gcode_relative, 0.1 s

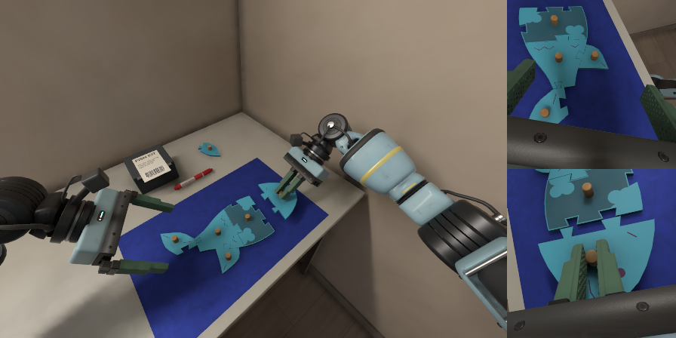R 552 -77 59, -38 61 -70, 85 52 -1, 12. L 387 170 143, 15 -75 -64, -98 -18 -1, 110. Base. Head 0 46. Camera 203 1 510, 70 0 -72, 0 -100 0

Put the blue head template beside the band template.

T1 G91 G1 X0.2 Y0.8 Z-1.1 A0.0 B0.1 C0.3 S0.1
